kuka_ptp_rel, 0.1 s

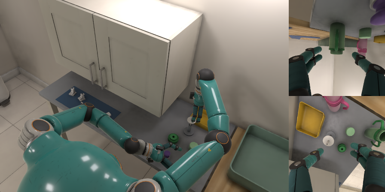R joints 102 48 -59 63 -94 104 14, 613 -201 194, -2 0 -100, -92 -39 2, 68, tips 0 -43 145, 12 42 147, -12 43 147. L joints 78 24 -78 113 1 -47 -24, 402 -226 100, 44 -83 -34, 89 46 1, 77, tips 0 48 146, 12 -46 147, -12 -47 147. Torso joints 436. Base. Camera -194 -353 1063, 63 34 -70, 51 -86 3

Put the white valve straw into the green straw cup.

R: PTP_REL {A1 0.39, A2 -2.66, A3 -0.81, A4 -4.75, A5 -0.96, A6 -1.31, A7 -1.72}
R: GRIP(69.2)
L: PTP_REL {A1 -0.01, A2 0.04, A3 0.01, A4 0.00, A5 0.01, A6 0.06, A7 0.01}
L: GRIP(77.7)
